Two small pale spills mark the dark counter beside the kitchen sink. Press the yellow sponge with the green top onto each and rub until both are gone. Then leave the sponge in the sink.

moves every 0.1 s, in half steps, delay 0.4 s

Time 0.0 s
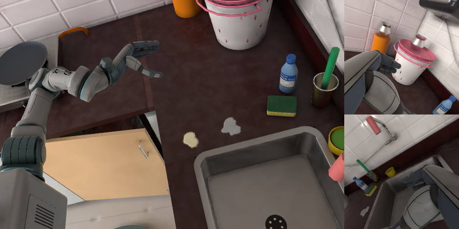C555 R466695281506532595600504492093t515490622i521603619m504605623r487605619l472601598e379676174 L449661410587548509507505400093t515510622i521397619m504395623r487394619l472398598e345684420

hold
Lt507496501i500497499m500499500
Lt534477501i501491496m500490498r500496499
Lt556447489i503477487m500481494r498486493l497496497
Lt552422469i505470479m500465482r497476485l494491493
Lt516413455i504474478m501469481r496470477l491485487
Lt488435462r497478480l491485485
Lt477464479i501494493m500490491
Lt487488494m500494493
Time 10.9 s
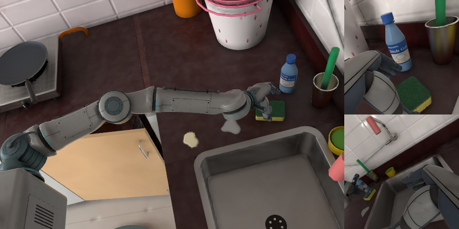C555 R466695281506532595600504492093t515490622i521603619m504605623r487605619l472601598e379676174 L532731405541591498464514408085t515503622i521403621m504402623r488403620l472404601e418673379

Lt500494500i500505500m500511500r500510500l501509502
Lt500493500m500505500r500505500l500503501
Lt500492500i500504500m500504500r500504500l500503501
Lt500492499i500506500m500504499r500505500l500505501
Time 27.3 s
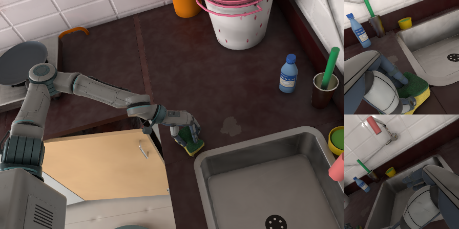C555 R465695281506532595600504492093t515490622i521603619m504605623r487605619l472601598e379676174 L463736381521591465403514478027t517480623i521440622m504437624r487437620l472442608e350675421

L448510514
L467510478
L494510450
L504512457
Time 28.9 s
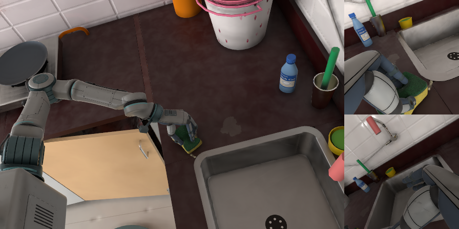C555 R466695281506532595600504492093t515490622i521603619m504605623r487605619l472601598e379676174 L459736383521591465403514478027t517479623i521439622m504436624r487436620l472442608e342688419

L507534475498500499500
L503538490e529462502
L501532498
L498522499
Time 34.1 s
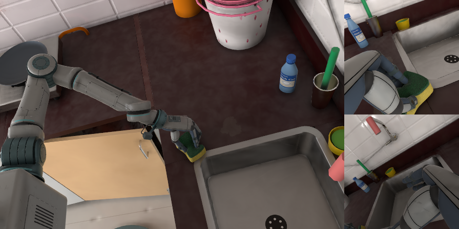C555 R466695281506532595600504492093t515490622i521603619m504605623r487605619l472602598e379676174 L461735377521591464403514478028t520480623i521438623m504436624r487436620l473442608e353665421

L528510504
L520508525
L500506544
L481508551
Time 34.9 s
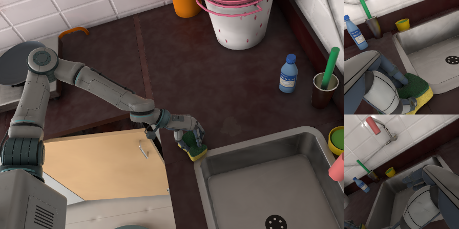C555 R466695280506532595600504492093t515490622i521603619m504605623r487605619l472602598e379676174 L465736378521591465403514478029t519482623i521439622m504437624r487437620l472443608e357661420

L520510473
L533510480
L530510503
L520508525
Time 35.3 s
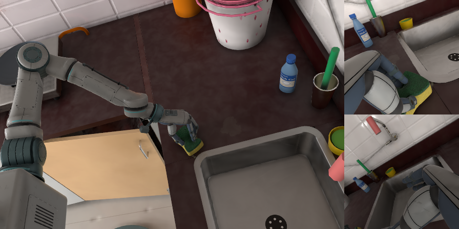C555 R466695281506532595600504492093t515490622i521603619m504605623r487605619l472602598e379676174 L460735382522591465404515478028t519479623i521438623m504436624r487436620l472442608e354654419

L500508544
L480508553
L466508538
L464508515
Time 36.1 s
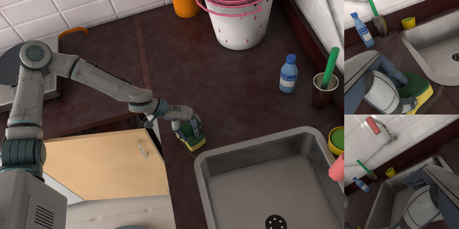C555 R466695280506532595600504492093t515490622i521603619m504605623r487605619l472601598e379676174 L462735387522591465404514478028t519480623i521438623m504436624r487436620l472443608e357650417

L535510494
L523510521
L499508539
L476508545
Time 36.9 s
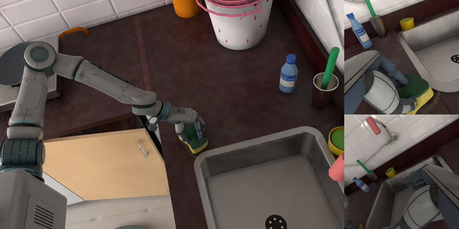C555 R466695280506532595600504492093t515490622i521603619m504605623r487605619l472601598e379676174 L466736384521591465403514478028t519481623i521440622m504437624r487437620l472443608e360652417

L503510468
hold
hold
hold
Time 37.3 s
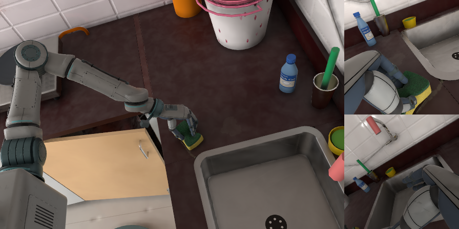C555 R466695281506532595600504492093t515490622i521603619m504605623r487605619l472601598e379676174 L460735388522591465404515478028t519479623i521438623m504436624r487435620l472442608e354651418

L505488491e510476493
L512466487e520450483
L528450477499500504500e535438473
L543446467501500504500e552438465
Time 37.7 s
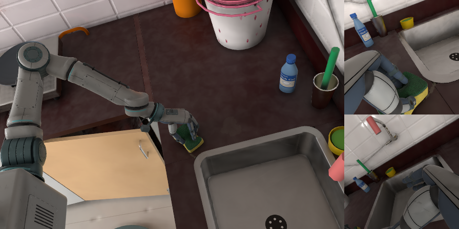C555 R466695281506532595600504492093t515490622i521603619m504605623r487605619l472601598e379676174 L460735384522591465404515478027t517479623i521438623m504436624r487436620l472442608e355653418

L558464457501500504500e568458468
L571486450e579484471
L576498447501498502500e584494468
L573500448501498502500e582494461
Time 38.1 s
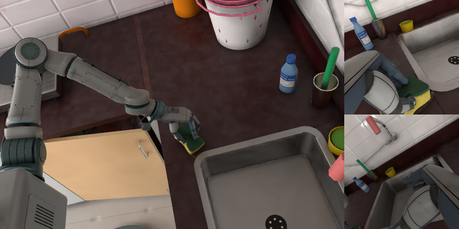C555 R466695281506532595600504492093t515490622i521603619m504605623r487605619l472602598e379675174 L463729381520591465403513478027t517479623i521439622m504437624r487436620l472442608e359644415

L558498457501500502500e567494463
L541498468e546494470
L520498487e521498485
L507498498e505502497
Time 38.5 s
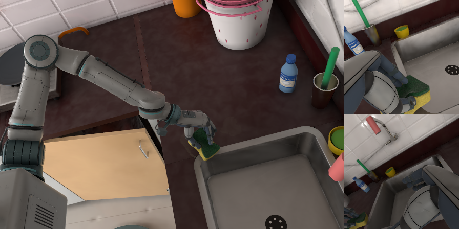C555 R466695281506532595600504492093t515490622i521603619m504605623r487605619l472601598e379676174 L477725371518592466403510477027t517479623i521439622m504437624r487436620l472442608e375638407

Le499502502
hold
hold
L522500490499496502500
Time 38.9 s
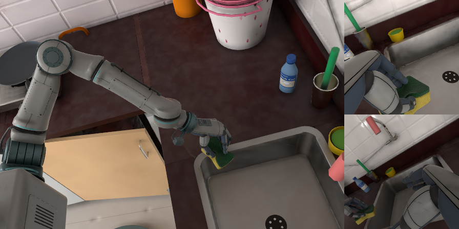C555 R466695281506532595600504492093t515490622i521603619m504605623r487605619l472602598e379675174 L486725364516593466403509478027t517479623i521439622m504437624r487436620l472442608e387636401

L548498479501490502500
L572498467503488503500e564498444
L585498460503486505500e570504431
L590498455503484505500
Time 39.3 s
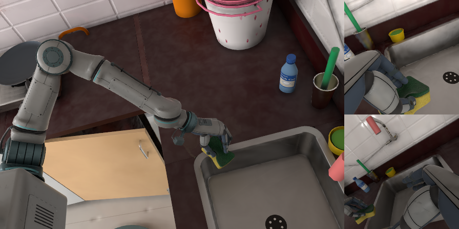C555 R466695281506532595600504492093t515490622i521603619m504605623r487605619l472602598e379675174 L487725364517593466403509477027t517479623i521439622m504437624r487436620l472442608e386636401

L590498457501484502500
L591502458501484502500
L589514459501484504500
L575540464501486502500
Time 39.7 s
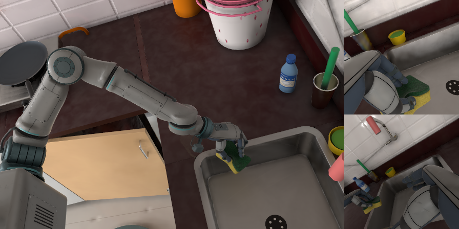C555 R466695281506532595600504492093t515490622i521603619m504605623r487605619l472602598e379675174 L498724359517593468405507471027t517479623i521439622m504437624r487436620l472442608e399636389

L560566472502488501500
L538584484502492501500
L518594497
L506598502
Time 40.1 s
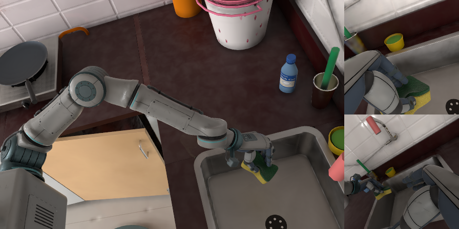C555 R466695281506532595600504492093t515490622i521603619m504605623r487605619l472602598e379675174 L520726349517594471409503459027t517479623i521439622m504437624r487436620l472442608e413645376

L501598502
L501596502
L500592500
L500576500
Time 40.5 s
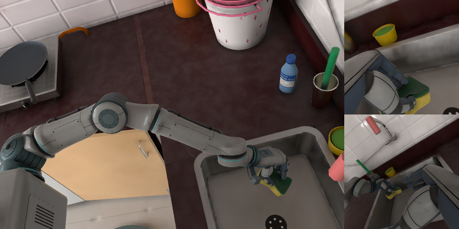C555 R466695281506532595600504492093t515490622i521603619m504605623r487605619l472601598e379675174 L528743345516595473411502454027t517479623i521439622m504437624r487436620l472442608e421662366

L500562500
L501548502
L500534500t498493499m500504499
L500518500t498502501i501490501m500493501r500492502l499492501
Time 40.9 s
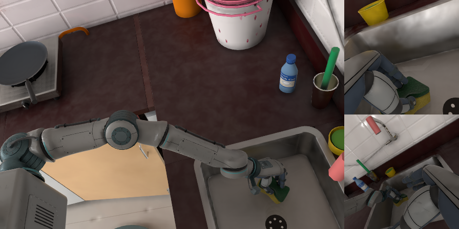C555 R466695281506532595600504492093t515490622i521603619m504605623r487605619l472602598e379676174 L528763345517595473411502454027t517479623i521439622m504437624r487436620l472442608e423678362

Lt498518501i501474501m500476502r500478503l497471498
Lt498526499i500462497m501463499r501464500l499463494
Lt499525497i500472496m501470498l501467490
Li500481495m501478496r501483497l502484494
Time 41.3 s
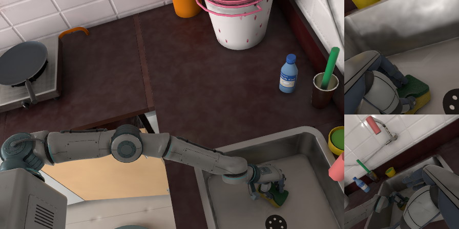C555 R466695281506532595600504492093t515490622i521603619m504605623r487605619l472602598e379675174 L528774345517595473412503453027t517480623i521439622m504437624r487436620l472442608e422689358

Lt500506499i500492498m500491498r500491498l502492496
Lt500501500m500497499l501497498
hold
hold
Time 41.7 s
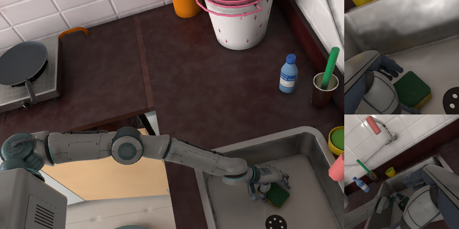C555 R466695281506532595600504492093t515490622i521603619m504605623r487605619l472602598e379676174 L528775345517595473412503453086t515504623i521404621m504403625r487403622l470407603e422690357

L502496499
L504488499
L502470499
L502448501
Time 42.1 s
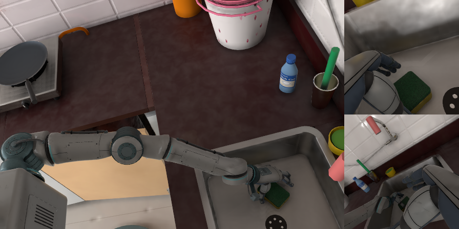C555 R466695281506532595600504492093t515490622i521603619m504605623r487605619l472602598e379675174 L528775345517595473412503453093t515510622i521396619m504395623r488394620l472399599e422690357

L499420502e507414525
L498398501e501402525
L498386501e497404526
L499388502e489418524
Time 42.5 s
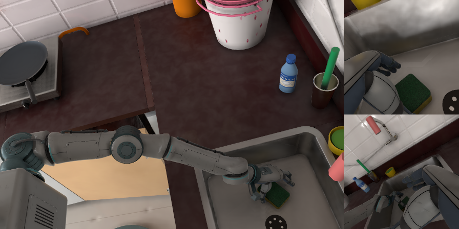C555 R466695281506532595600504492093t515490622i521603619m504605623r487605619l472602598e379676174 L529772344517595473412503453093t515510622i521396619m504395623r487394620l472399599e422687358

L500388500e486426519
L501390498
L498412499
L498438499
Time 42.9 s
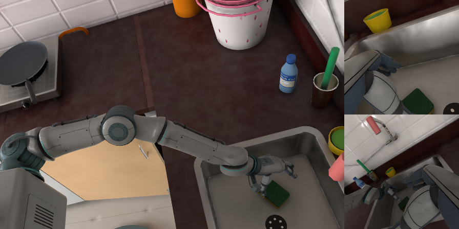C555 R466695281506532595600504493093t515490622i521603619m504605623r487605619l472602598e379675174 L529752345518595473412503453093t515510622i521396619m504395623r487394620l472399599e423668364

L500468500
hold
hold
L500500500
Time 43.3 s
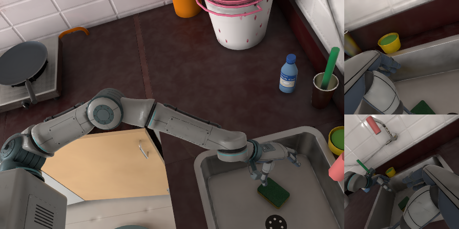C555 R466695281506532595600504492093t515490622i521603619m504605623r487605619l472602598e379675174 L529731345518595473412503453093t515510622i521396619m504395623r487394620l472399599e419654367

hold
hold
hold
hold
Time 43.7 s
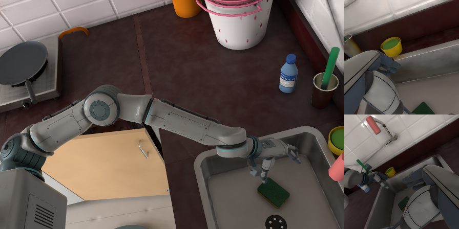C555 R466695281506532595600504492093t515490622i521603619m504605623r487605619l472602598e379675174 L529725345517595473412503453093t515510622i521396619m504395623r487394620l472399599e419652368

hold
hold
hold
hold
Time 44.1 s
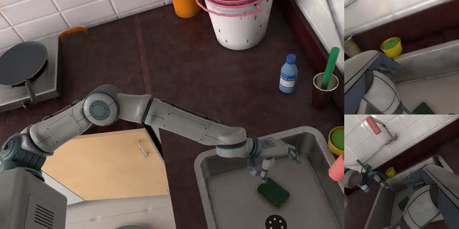C555 R466695281506532595600504492093t515490622i521603619m504605623r487605619l472602598e379675174 L529725345517595473412503453093t515510622i521396619m504395623r487394620l472399599e419652368

hold
hold
hold
hold
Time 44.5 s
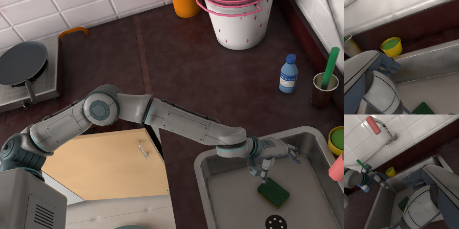C555 R466695281506532595600504492093t515490622i521603619m504605623r487605619l472602598e379675174 L529725345517595473412503453093t515510622i521396619m504395623r487394620l472399599e419652368

hold
hold
hold
hold
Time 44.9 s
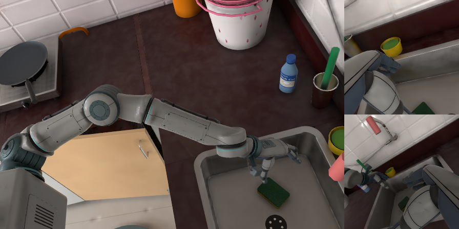C555 R466695281506532595600504492093t515490622i521603619m504605623r487605619l472602598e379675174 L529725345517595473412503453093t515510622i521396619m504395623r487394620l472399599e419652368

done
